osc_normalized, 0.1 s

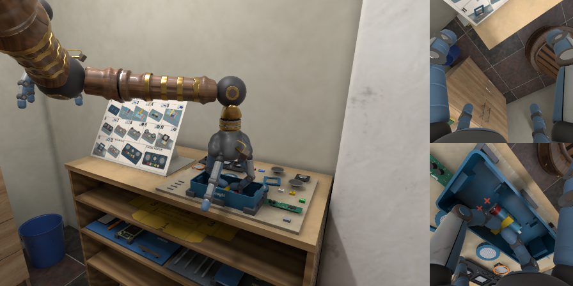R 591 -351 31, 1 0 -100, 19 98 0, 7, tips 0 -14 163, 138 0 165, 0 13 163, -136 0 166. L 610 297 262, 0 0 -100, 0 -100 0, 195, tips 0 110 179, 110 0 179, 0 -110 179, -110 0 179. Camera -52 -509 373, 91 29 -29, 30 -95 1

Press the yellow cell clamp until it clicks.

[0.000, 0.000, 0.000, 0.000, 0.000, 0.000, 1.00, 0.000, 0.000, 0.000, 0.000, 0.000, 0.000, 0.000, 0.000, 0.000, 0.011, 0.000, 0.008, 0.000, 0.000, 0.000, 0.000, 0.000, 0.000, -1.00, 0.000, 0.000, 0.000, 0.000, 0.000, 0.000, 0.000, 0.000, 0.000, 0.000, 0.000, 0.000]
